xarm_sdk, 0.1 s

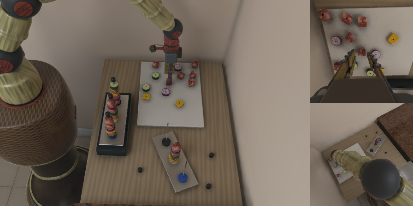R 644 144 75, 1 0 -100, -14 -99 0, 40. Base. Camera 439 -770 1138, 9 58 -81, 99 -13 1
arm.set_servo_cartesian([644.4, 143.9, 75.5, 179.8, -0.3, -7.9])
arm.set_gripper_position(260)
base.move(0.0, 0.0, 0.0)

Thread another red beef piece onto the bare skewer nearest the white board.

arm.set_servo_cartesian([644.5, 143.1, 76.3, 180.2, -0.3, -7.9])
base.move(0.1, 0.0, 0.0)
